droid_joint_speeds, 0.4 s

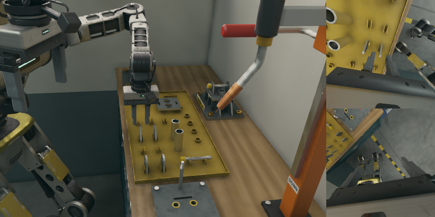R joints -11 140 39 97 142 -99 34, 349 -257 396, 0 0 -100, 0 -100 0, 110. L joints 104 45 -110 116 94 -76 5, 388 165 87, 0 0 -100, -90 -44 0, 30. Torso joints 342. Base. Camera 683 -681 653, -22 84 -50, 96 27 4

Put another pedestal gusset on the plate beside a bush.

[0.00, 0.00, 0.00, 0.00, 0.00, 0.00, 0.00, 0.00, -0.19, -0.03, -0.08, -0.04, -0.21, 0.15, 0.04, 0.73, 0.000, 0.000, 0.000, 0.000]
